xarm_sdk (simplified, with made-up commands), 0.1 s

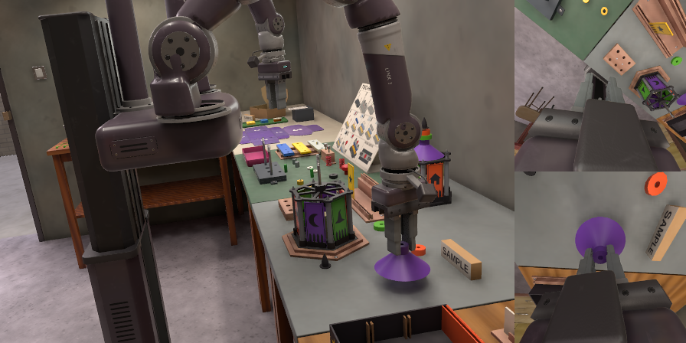R 414 -229 81, 0 0 -100, 96 26 0, 24. L 292 330 298, 0 0 -100, 52 -85 0, 26. Base. Camera 84 -974 475, 9 96 -27, 99 -13 -11
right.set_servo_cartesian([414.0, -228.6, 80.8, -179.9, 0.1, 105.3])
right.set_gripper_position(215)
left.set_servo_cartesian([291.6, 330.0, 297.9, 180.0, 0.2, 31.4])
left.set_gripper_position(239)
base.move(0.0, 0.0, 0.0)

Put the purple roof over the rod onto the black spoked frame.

right.set_servo_cartesian([401.4, -196.8, 124.1, -179.9, 0.1, 102.2])
right.set_gripper_position(156)
left.set_servo_cartesian([290.9, 330.4, 298.0, 179.9, 0.1, 31.4])
base.move(-0.1, 0.0, 0.0)
